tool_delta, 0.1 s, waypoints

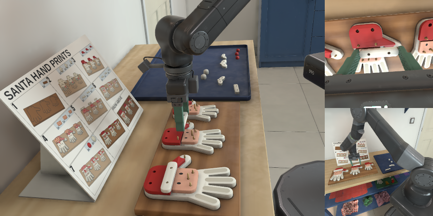R 10 419 747, 0 100 1, 19 -1 98, 77. Base. Camera 497, -5 46 89, 99 10 0

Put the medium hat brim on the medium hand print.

R507473509501500500497 B500500500
